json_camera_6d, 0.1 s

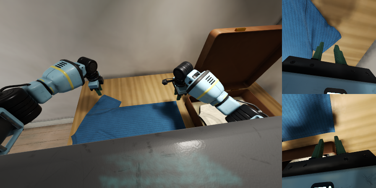R 231 12 690, 13 60 79, -14 -78 61, 33. L -268 -17 708, 0 61 79, -14 -78 61, 32. Base. Head -8 52. Camera 1426, 0 -61 -79
{"right": {"position": [0.231, 0.012, 0.690], "rotation": [-0.981, 0.191, 0.021, -0.139, -0.780, 0.610], "gripper": 0.033}, "left": {"position": [-0.268, -0.017, 0.708], "rotation": [-0.990, 0.109, -0.084, -0.138, -0.784, 0.606], "gripper": 0.032}, "base": [0.000, 0.000, 0.000], "head": [-0.139, 0.909]}

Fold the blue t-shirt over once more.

{"right": {"position": [0.231, 0.031, 0.708], "rotation": [-0.980, 0.197, 0.024, -0.139, -0.768, 0.625], "gripper": 0.033}, "left": {"position": [-0.268, 0.004, 0.729], "rotation": [-0.990, 0.112, -0.082, -0.138, -0.771, 0.622], "gripper": 0.032}, "base": [0.000, 0.000, 0.000], "head": [-0.139, 0.909]}
